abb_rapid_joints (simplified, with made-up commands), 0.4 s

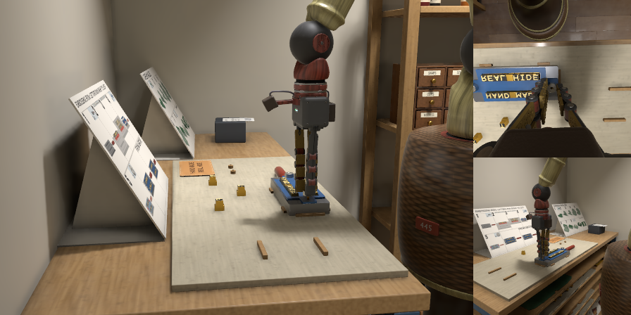R joints 10 4 39 107 0 30 -168, 470 -77 914, 0 0 -100, 38 93 0, 17. Torso joints 240. Base. Camera 1088 713 1197, -48 -85 -22, -87 50 -1
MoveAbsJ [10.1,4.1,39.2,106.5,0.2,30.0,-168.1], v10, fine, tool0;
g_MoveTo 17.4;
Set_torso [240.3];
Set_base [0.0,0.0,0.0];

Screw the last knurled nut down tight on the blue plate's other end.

MoveAbsJ [10.1,4.7,39.6,106.3,0.3,29.2,-168.1], v20, fine, tool0;
g_MoveTo 12.8;
Set_base [0.2,0.0,0.0];
